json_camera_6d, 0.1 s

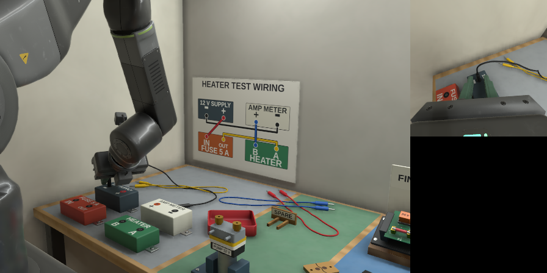R -225 100 920, -40 43 81, 87 -9 48, 24. Base. Camera 347, 0 -98 -20
{"arm": {"position": [-0.225, 0.100, 0.920], "rotation": [-0.277, -0.898, 0.342, 0.873, -0.086, 0.480], "gripper": 0.024}, "base": [0.000, 0.000, 0.000]}

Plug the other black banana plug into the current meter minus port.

{"arm": {"position": [-0.210, 0.088, 0.900], "rotation": [-0.178, -0.907, 0.382, 0.892, 0.015, 0.452], "gripper": 0.024}, "base": [0.000, 0.000, 0.000]}
